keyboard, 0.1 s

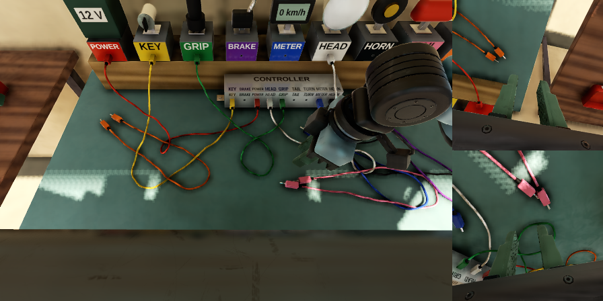R 155 376 207, -24 97 11, -45 -1 -89, 27. L -401 260 249, 1 95 31, -100 1 2, 27. Base. Head 0 60. Camera 460, 0 87 50, 100 0 0

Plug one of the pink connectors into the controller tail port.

R> f4 s8 q4
